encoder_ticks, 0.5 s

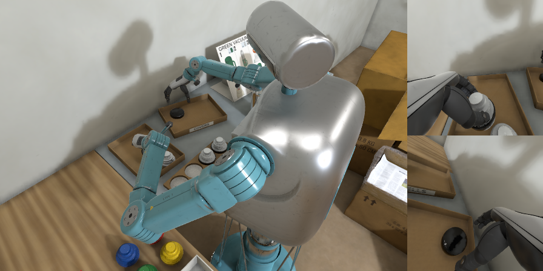R joints 56 24 -33 48 59 -59 -28, 639 -270 933, -3 4 -100, 87 49 0, 89, tips 16 -5 124, 21 98 125, 4 99 125. L joints 46 33 -64 106 17 -64 93, 520 71 964, 15 -47 -87, -97 -26 -2, 42, tips 18 -16 124, 20 -74 125, 3 -74 124. Torso joints 399. Base. Camera -115 601 1796, 41 -59 -70, -83 -56 -1
2684,2322,1675,2589,2718,1382,1725,89,16,-5,124,21,98,125,4,99,125,2577,2420,1322,3251,2247,1322,3102,42,18,-16,124,20,-74,125,3,-74,124,399,0,0,2048

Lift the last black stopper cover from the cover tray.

2684,2320,1675,2586,2718,1384,1723,89,15,-5,124,21,98,125,4,99,125,2505,2445,1264,3475,2171,1227,3136,27,20,-61,107,20,-44,115,5,-58,119,400,0,0,2048
